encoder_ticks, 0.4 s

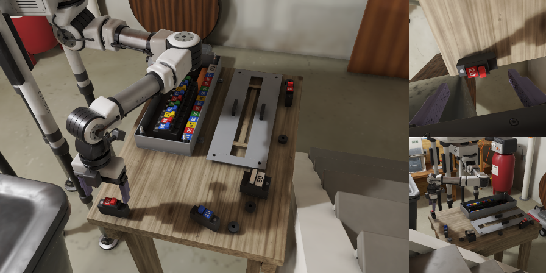R joints 13 90 84 110 91 90 156, 406 -459 98, -2 -11 -99, 99 -17 0, 91. Torso joints 603. Base. Camera 711 -937 856, -7 67 -74, 100 7 -4
2201,3069,3007,3305,3080,3067,3824,91,603,0,0,2048

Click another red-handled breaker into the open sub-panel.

2198,3064,3011,3306,3086,3061,3824,91,603,0,0,2048
